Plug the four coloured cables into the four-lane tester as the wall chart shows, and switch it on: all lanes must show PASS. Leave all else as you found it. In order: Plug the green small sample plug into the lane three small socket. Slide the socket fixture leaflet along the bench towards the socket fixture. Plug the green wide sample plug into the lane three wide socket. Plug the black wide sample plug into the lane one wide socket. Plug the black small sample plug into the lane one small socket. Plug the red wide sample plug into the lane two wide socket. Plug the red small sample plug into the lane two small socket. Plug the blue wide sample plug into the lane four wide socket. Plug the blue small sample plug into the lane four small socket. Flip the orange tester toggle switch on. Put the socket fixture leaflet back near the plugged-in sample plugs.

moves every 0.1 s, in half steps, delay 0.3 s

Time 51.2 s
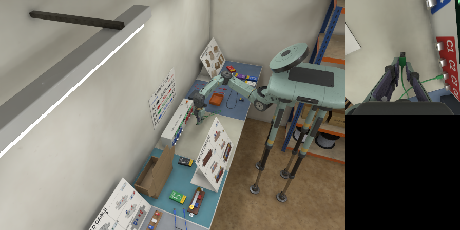C544 R523859592500600500436500577015e582806660

R442502427501572503500e458494419
R442504432499568502500
R448514448499556502500
R457522464499542502500
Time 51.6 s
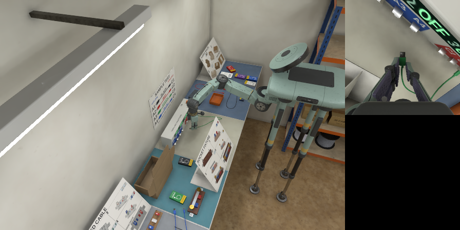C544 R511858577501600500485500599015e571803643

R468530482501526503500
R478530495501512503500
R488526503
R492518503
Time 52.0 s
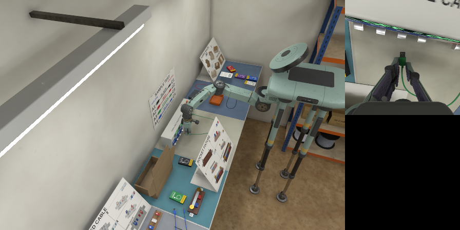C544 R500860565501600500526500597015e564805629

R495508502
hold
hold
hold
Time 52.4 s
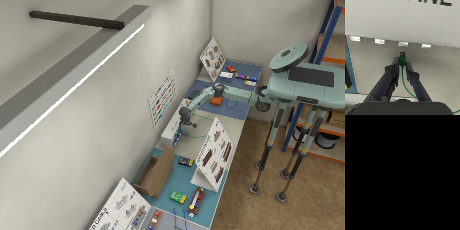C544 R497865565500600500531499595015e563808627

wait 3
R491500505
R483500508
R486500507
R491500505e503494499
R494500504499504502500
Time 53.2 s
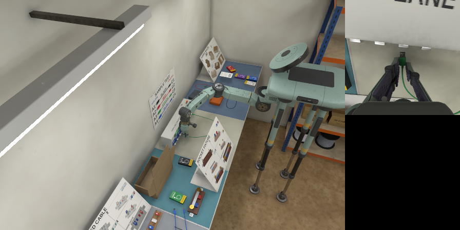C544 R496866565500600501531500595015e563808626

R495500502499508502500
R493500501500512500500
R492500499502516501500
R493498501502512501500
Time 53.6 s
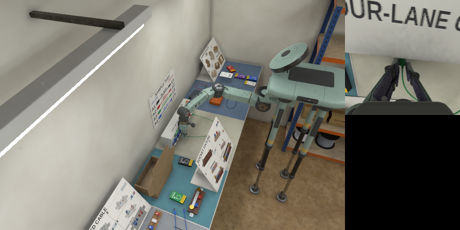C544 R494866566500600500532500595015e562808625

hold
R494498504
hold
hold
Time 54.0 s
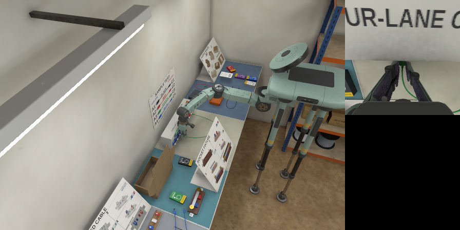C544 R494866566501600500540500592015e562808624

R486500507
R480500511
R475500513
R470500515
R472500514
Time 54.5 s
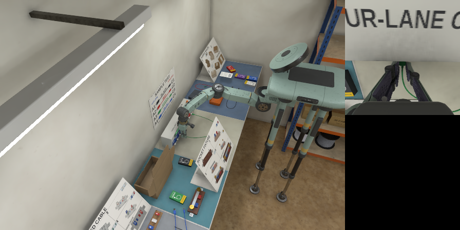C544 R493866566501600500540499592015e562808624

hold
R489500506501502507500
R497500503501502507521
R498500504
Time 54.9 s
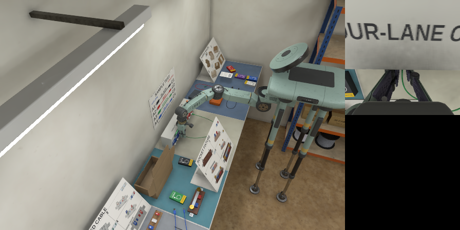C544 R492866566503600500539499592015e561809622

hold
R497498503
hold
hold
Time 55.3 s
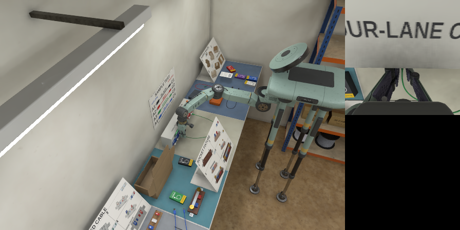C544 R492866566501600500540500592015e562809623

hold
hold
hold
hold
